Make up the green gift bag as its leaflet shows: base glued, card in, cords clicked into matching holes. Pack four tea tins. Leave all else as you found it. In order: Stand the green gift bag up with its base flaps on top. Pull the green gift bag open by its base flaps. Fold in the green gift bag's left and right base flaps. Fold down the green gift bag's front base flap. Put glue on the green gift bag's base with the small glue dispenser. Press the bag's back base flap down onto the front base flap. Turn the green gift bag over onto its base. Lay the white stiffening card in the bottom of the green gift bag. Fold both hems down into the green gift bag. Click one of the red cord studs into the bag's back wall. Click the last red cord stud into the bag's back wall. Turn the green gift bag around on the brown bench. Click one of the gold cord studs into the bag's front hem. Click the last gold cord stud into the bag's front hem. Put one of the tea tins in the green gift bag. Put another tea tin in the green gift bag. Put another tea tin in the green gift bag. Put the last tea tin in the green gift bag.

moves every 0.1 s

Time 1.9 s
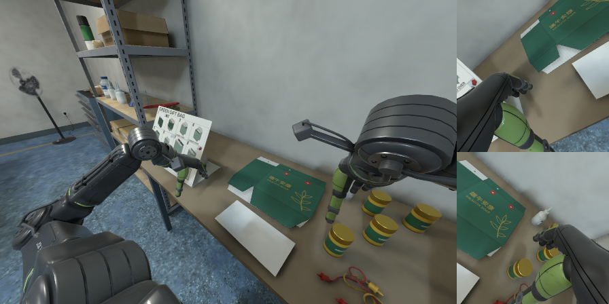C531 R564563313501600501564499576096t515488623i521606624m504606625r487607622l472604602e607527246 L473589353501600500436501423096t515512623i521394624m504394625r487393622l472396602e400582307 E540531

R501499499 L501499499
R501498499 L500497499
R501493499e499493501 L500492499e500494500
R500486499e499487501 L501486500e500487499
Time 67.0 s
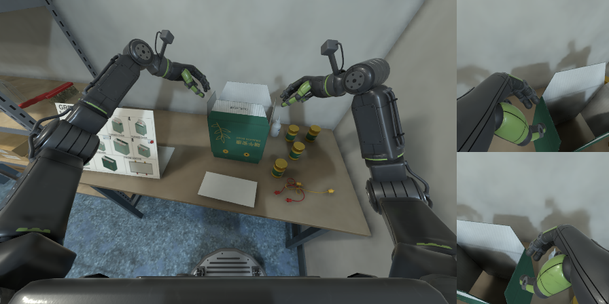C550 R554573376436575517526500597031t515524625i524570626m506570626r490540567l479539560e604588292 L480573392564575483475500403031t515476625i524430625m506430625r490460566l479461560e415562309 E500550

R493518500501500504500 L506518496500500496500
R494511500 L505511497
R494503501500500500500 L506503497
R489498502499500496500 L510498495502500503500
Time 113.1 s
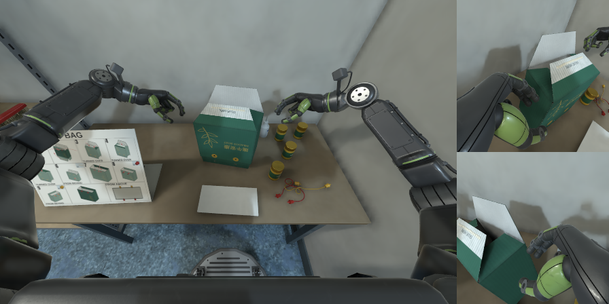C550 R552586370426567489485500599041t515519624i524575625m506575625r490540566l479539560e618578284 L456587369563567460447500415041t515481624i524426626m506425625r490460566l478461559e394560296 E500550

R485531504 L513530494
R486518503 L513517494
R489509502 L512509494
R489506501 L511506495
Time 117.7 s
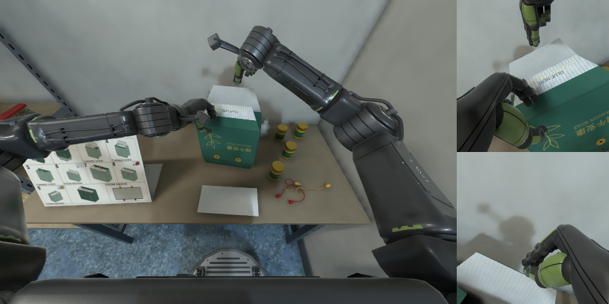C550 R512564395481592534518469594000t515541624i524550626m507550625r490541561l479540555e578554316 L488584357534589530483537409041t515481624i523426626m506425625r490460566l478461559e394549296 E500550

R497507498 L502512507
R497506491 L502511506
R497507484 L502507504
R495512479t501505499i499497499m499496499r500501499l500500499 L501505502
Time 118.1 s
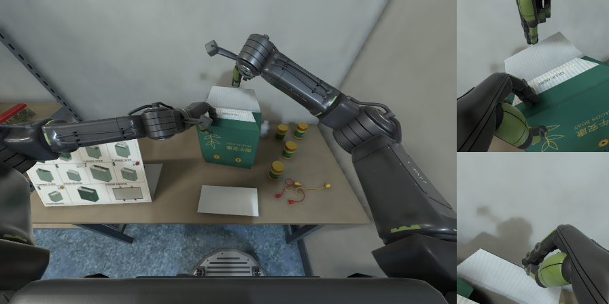C550 R510565391481592535518468593000t515545623i524551626m507552625r490541561l479540555e578556316 L489588360534589531483538409041t515481624i523426626m506426625r490460566l478461559e396552298 E500550

R494519478t500503499i499496498r499501498 L501503501
R494527479m499495498l500501498
R497536479i498492497m499492497r500501498 L501502502
R501527481498500500500i499495498m500496497r500501498
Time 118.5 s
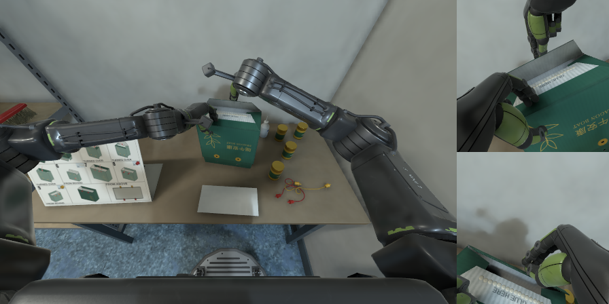C550 R509576382481592534518469594000t515545623i524551626m506550626r490542558l478541553e581562314 L489589361534589530483538409041t515481624i523426626m506426625r490460566l478461559e396553298 E500550

R502521483495500501500m500496498
R500517487494499501500m500497498l500500499e503505498
R500514491493499501500 Lm500499501
R500512495493500501500i498495498m500494498 L500498499
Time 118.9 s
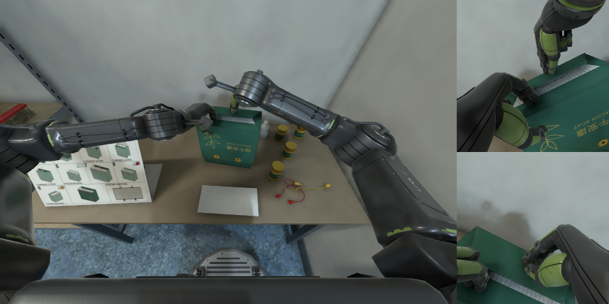C550 R509583378480595525517478596000t515545623i525551625m506551626r490543557l478541552e583566313 L489589361534589531483538409041t515481624i523426626m506425625r490460566l478461559e396553298 E500550

R500510497495500501500i498496499m500496498 L500497499
R500507497497500501500 L500494498
Rm499497498 L500489495
R500502498 L500486493m500501499
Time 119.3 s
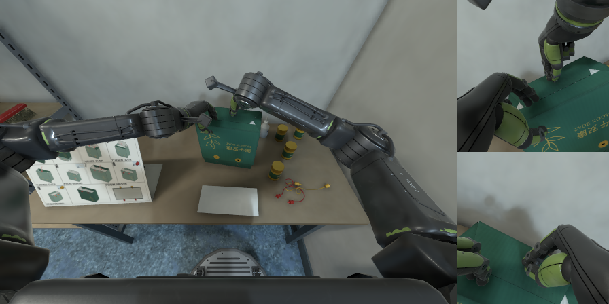C550 R508586377478595521518482597000t515544623i524551626m506550625r490543557l478541552e583567313 L488586359534589530483538409041t515481624i523426626m506425626r490460566l478461559e395552297 E500550

L500490495
Rt500501500i499497499m500498499
Rr500499501l501500501
Rt500501500r500499502l501499502
Rt500500499i499498499m499499500
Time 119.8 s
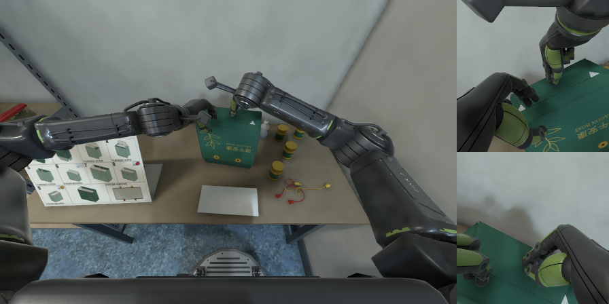C550 R508586377479595521518482597000t515543623i524551626m506550625r490542559l479541553e582567313 L488584359534589530483538409041t515481624i523426626m506426625r490460566l478461559e395551297 E500550

Rr500500502
Rr500500501l500500501
hold
Ri500498499
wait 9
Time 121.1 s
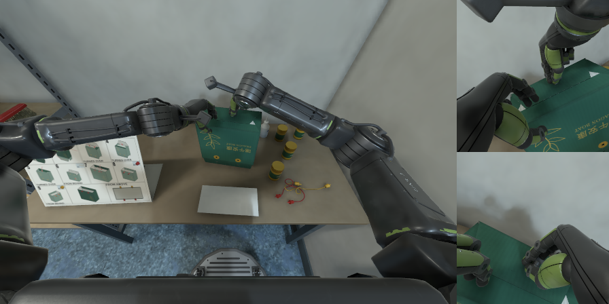C550 R508586377479595522518482597000t515543622i524551625m505550625r490542560l478540555e582567313 L488584359534589530483538409041t515481624i523426626m506426625r490460566l478461559e395551297 E500550

R507491499 L496488499
R511480499 L491477499
R512472499m501498499 L490473498e493483492
R511474498500500500500 L490475498
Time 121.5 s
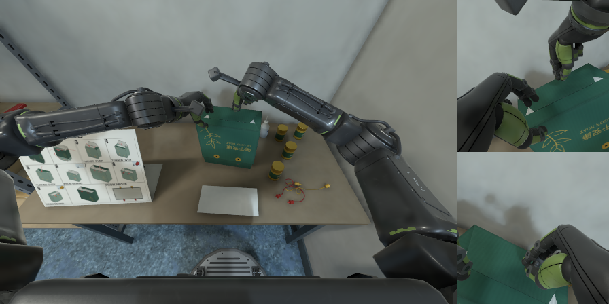C550 R511579377479595521518482597000t515543622i524551625m506550625r490542560l478540555e584564313 L485577359534589531483538409041t515481624i523426626m506426625r490460566l478461559e393546294 E500550

R508483499 L494484499
Rt501501500
L500499500
hold
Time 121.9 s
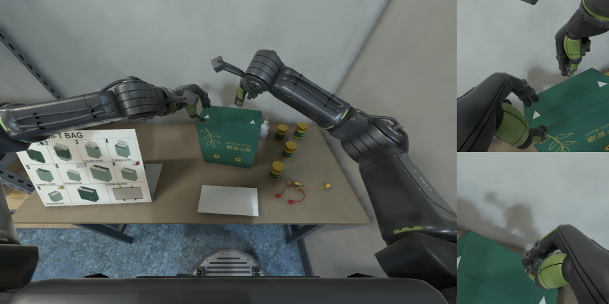C550 R513575377479595521518483597000t516543623i524551625m507550625r490542560l478540555e585562313 L483573359534589530483538409041t515481624i523426626m506426625r490460566l478461559e392544293 E500550

Rt500501500m499499499
R500498498
hold
hold
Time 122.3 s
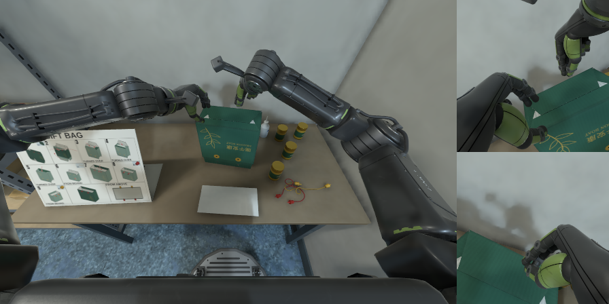C550 R513575377479595521518483597000t515543623i524551625m506550625r490542560l478540555e585562313 L483573359534589531483538409041t515481624i523426626m506426625r490460566l478461559e392544293 E500550

R518496493 L485497509
R536494487e532498487 L469495520
R543493484 L463493523500500500500
R543493483 L463493523
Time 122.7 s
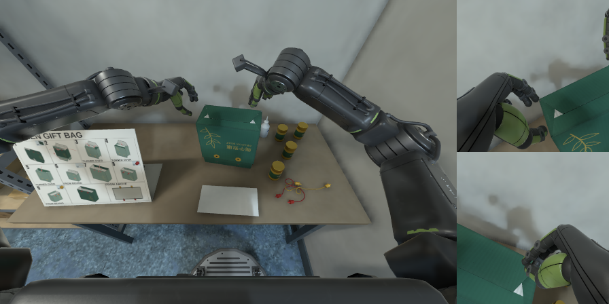C550 R528572372479595522518482597000t515543623i524551625m506550625r490542560l478540555e596561308 L470571367534589530483537409041t515481624i523426626m506426625r490460566l478461559e387544288 E500550

R542493484 L463493523
R541493485 L463494523e494495491
R541493485 L462494523e497495495
R542493485 L465493522500500500500
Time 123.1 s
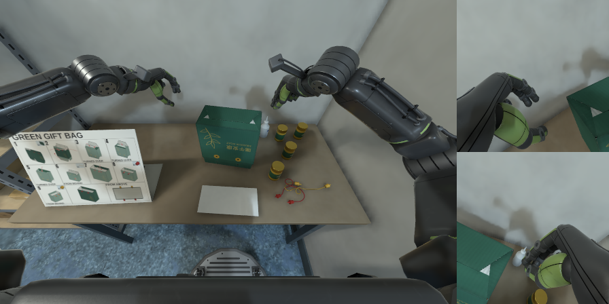C550 R546570365479595522518482597000t515543623i524551625m506550625r490542560l478540555e611561297 L454569378534589530483537409041t515481624i523426626m506426625r490460566l478461559e384543283 E500550

R541493484 L479496512
R538493485i499497499 L493498503
R524495490
hold
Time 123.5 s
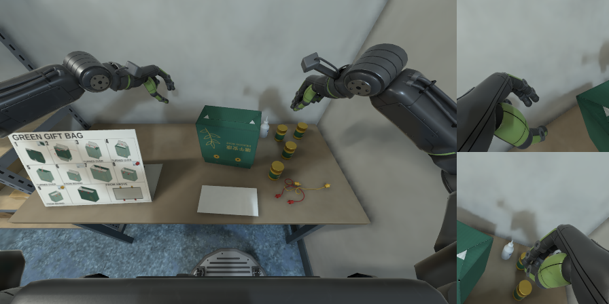C550 R559568361479595522518482597000t515543623i524550625m506550625r490542560l478540555e621560287 L450568380534589530483537409041t515481624i523426626m506426625r490460566l478461559e383543283 E500550

R500499500
Ri499498499
hold
hold
